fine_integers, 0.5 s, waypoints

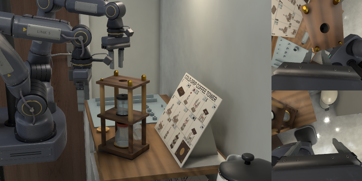R 241 -336 293, 0 0 -100, -20 -98 0, 110. L 395 -41 346, 0 0 -100, -91 -43 0, 32. Base. Camera 172 -1631 712, 18 94 -28, 98 -19 -1
24105,-33552,29304,-31222,3190,17,11000,39547,-4118,34553,-26512,16836,33,3169,0,0,0

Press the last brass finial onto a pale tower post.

24107,-33547,29305,-31231,3190,19,11000,41223,4519,35031,-26659,16593,46,3569,-1,-4,0
